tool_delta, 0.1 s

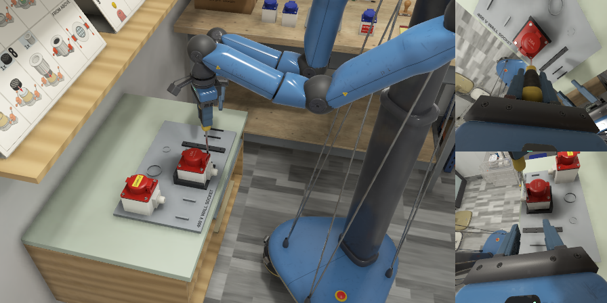R -59 861 1105, -8 64 -76, -99 0 11, 47. L -70 794 963, 0 100 0, -33 0 94, 30. Base. Camera 1025, -1 69 72, 100 1 0

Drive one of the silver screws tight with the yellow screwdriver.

R500501500 L501500502500500500470 B500500500
